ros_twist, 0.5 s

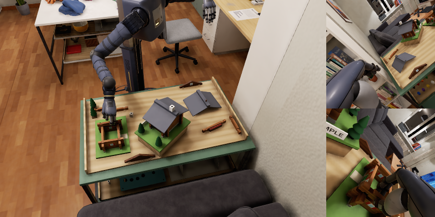R 139 -665 105, -7 -23 -97, 61 -78 14, 7, tips 15 36 124, 24 58 126, 7 58 125, -10 43 56, -22 42 51. L 389 190 379, 13 -22 -97, -48 84 -26, 96, tips 15 12 123, 21 -106 124, 4 -106 125, -13 -107 122, -28 -104 102. Base. Camera 761 -1305 1144, -28 61 -74, 91 42 -1

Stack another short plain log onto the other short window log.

right_twist: {linear: {x: 0.000, y: 0.000, z: -0.020}, angular: {x: 0.00, y: 0.00, z: 0.00}}
right_gripper: {position: 0.000}
right_thumb: {thumb_x: 0.000, thumb_y: 0.000, thumb_z: 0.000}
right_index: {index_x: 0.000, index_y: 0.000, index_z: 0.000}
right_middle: {middle_x: 0.000, middle_y: 0.000, middle_z: 0.000}
right_ring: {ring_x: 0.000, ring_y: 0.000, ring_z: 0.000}
right_little: {little_x: 0.000, little_y: 0.000, little_z: 0.000}
left_twist: {linear: {x: 0.000, y: 0.000, z: 0.000}, angular: {x: 0.00, y: 0.00, z: 0.00}}
left_gripper: {position: 0.096}
left_thumb: {thumb_x: 0.000, thumb_y: 0.000, thumb_z: 0.000}
left_index: {index_x: 0.000, index_y: 0.000, index_z: 0.000}
left_middle: {middle_x: 0.000, middle_y: 0.000, middle_z: 0.000}
left_ring: {ring_x: 0.000, ring_y: 0.000, ring_z: 0.000}
left_little: {little_x: 0.000, little_y: 0.000, little_z: 0.000}
cmd_vel: {linear: {x: 0.000, y: 0.000}, angular: {z: 0.000}}
